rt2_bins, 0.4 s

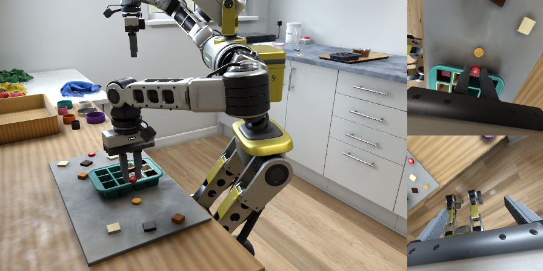R 353 -196 297, 0 0 -100, 0 -100 0, 110. L 359 341 75, 0 1 -100, 93 38 0, 20. Base. Camera 298 1092 480, -14 -91 -38, -99 16 -1

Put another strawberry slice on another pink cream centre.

0 128 128 128 128 128 128 0 99 88 124 128 128 128 211 128 128 128
